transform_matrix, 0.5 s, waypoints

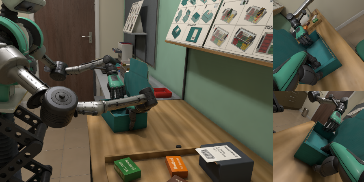R 527 -113 27, -5 21 -98, -9 97 21, 6, tips 16 32 125, 22 52 121, 5 54 119, -12 55 119, -28 59 111. L 483 115 63, 1 0 -100, -17 99 0, 4, tips 15 -38 123, 21 -56 126, 4 -57 125, -13 -57 121, -27 -59 109. Base. Camera 312 -1041 459, 24 93 -28, 97 -24 3
right matrix: -0.995 -0.090 -0.046 0.527 -0.097 0.973 0.209 -0.113 0.026 0.213 -0.977 0.027; gripper: 0.006; thumb: 0.016 0.032 0.125; index: 0.022 0.052 0.121; middle: 0.005 0.054 0.119; ring: -0.012 0.055 0.119; little: -0.028 0.059 0.111
left matrix: -0.986 -0.165 0.006 0.483 -0.165 0.986 -0.003 0.115 -0.005 -0.004 -1.000 0.063; gripper: 0.004; thumb: 0.015 -0.038 0.123; index: 0.021 -0.056 0.126; middle: 0.004 -0.057 0.125; ring: -0.013 -0.057 0.121; little: -0.027 -0.059 0.109
base: 0.000 0.000 0.000

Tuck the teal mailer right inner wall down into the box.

right matrix: -0.996 -0.078 -0.041 0.528 -0.085 0.973 0.216 -0.115 0.023 0.219 -0.975 0.027; gripper: 0.000; thumb: 0.013 0.061 0.112; index: 0.021 0.045 0.117; middle: 0.005 0.044 0.112; ring: -0.012 0.048 0.115; little: -0.027 0.058 0.111
left matrix: -0.986 -0.168 0.000 0.482 -0.168 0.986 0.003 0.117 0.000 0.003 -1.000 0.058; gripper: 0.000; thumb: 0.019 -0.063 0.112; index: 0.020 -0.040 0.119; middle: 0.004 -0.048 0.121; ring: -0.013 -0.053 0.119; little: -0.028 -0.059 0.109
